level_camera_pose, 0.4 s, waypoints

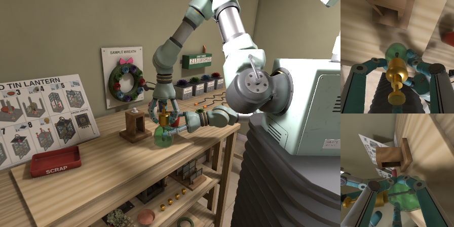R -12 374 792, -98 21 -2, 19 85 -50, 49, tips 0 -8 147, 9 2 147, -69 39 148. L -18 322 756, 0 100 0, 2 0 100, 53, tips 0 35 147, 29 -18 146, -30 -17 147. Base. Camera 450, 1 37 93, 100 -2 0
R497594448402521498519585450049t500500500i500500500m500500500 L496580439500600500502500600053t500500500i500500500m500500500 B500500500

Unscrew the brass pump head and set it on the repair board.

R497594448402521498519585450034t500501500i486506495m517491505 L495580439500600500590500544053m499500500
